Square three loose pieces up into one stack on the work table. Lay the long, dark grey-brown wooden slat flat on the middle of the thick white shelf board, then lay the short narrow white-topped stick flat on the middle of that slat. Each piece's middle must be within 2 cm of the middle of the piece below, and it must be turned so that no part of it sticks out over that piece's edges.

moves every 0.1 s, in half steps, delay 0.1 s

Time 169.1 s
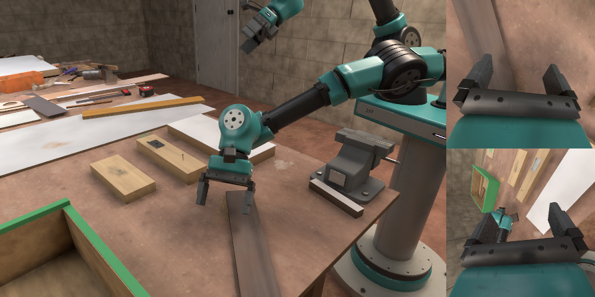C527 R517535494429559461501557582094 L499607381479576438405500533094

L522500498502478500500
L526500501504472498500
L530500499504468498500
L530500499504468500500
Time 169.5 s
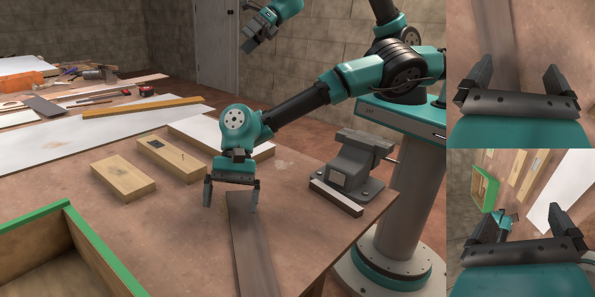C527 R517535494429559461501557582094 L503607381488577437402500518094

L528500501502470500500
L522500500502476498500
L518502500502484498500
L512500499500492500500
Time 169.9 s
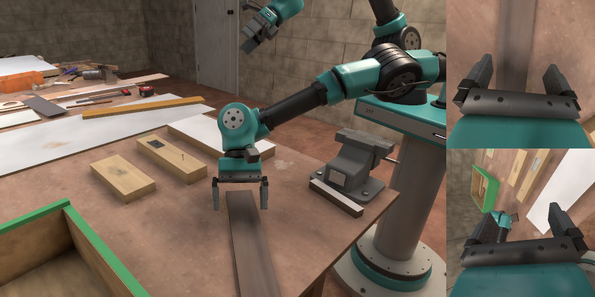C527 R517535494429559461501557582094 L509607381502578438400500496094

hold
hold
hold
hold
L495506510502500500500
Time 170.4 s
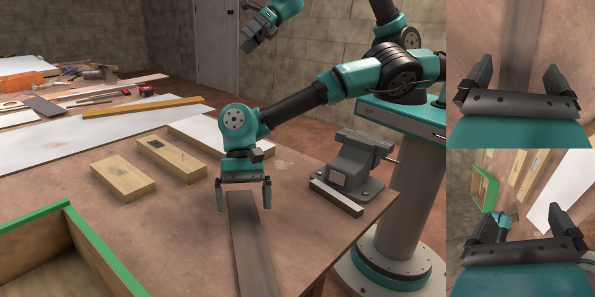C527 R517535494429559461501557582094 L511607381504578438400500493094

L490516519
L490528519
L495536508
L498536502502502500500
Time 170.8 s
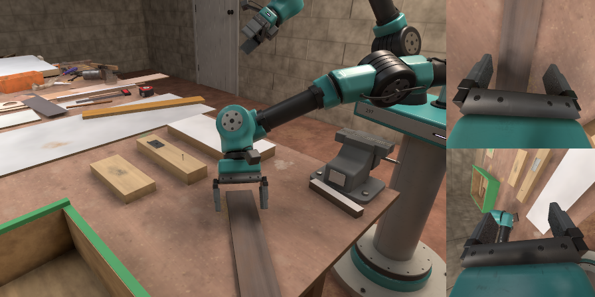C527 R517535494429559461501557582094 L509610383504579438400500493094

L500526496
hold
L500506500
hold
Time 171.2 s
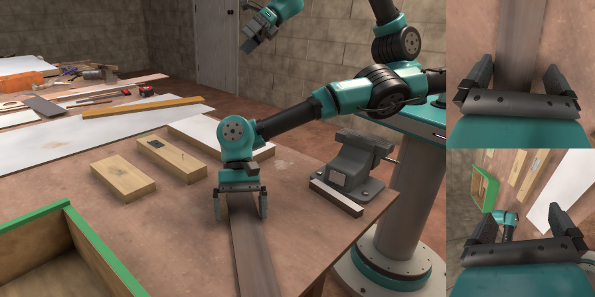C527 R517535494429559461501557582094 L509616383504579439400500493094

hold
hold
L500498500498500500460
L500500500498500500460
